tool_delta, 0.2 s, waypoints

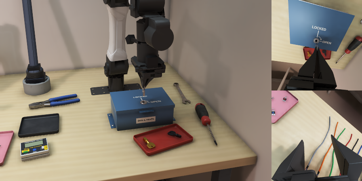R -610 374 658, 27 72 -64, -53 -45 -72, 75. L 23 350 783, 2 100 0, 97 -2 23, 2. Camera 1283, 0 43 90, 100 0 0

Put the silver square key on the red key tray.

L459512497479497516498
